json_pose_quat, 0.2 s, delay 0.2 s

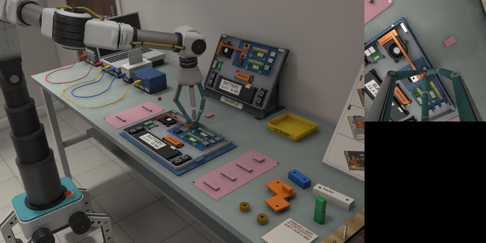R 450 -630 38, 0 0 -100, 54 -84 0, 12, tips 0 -13 199, 11 6 199, -10 6 199. Base. Camera -231 -1670 680, 46 76 -46, 83 -56 -8
{"arm": {"position": [0.450, -0.630, 0.038], "rotation": [0.001, 0.959, 0.284, -0.003], "gripper": 0.012, "thumb": [0.000, -0.013, 0.199], "index": [0.011, 0.006, 0.199], "middle": [-0.010, 0.006, 0.199]}, "base": [0.000, 0.000, 0.000]}

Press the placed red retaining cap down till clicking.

{"arm": {"position": [0.450, -0.631, 0.038], "gripper": 0.021, "thumb": [0.000, -0.016, 0.199], "index": [0.014, 0.008, 0.199], "middle": [-0.014, 0.008, 0.199]}}
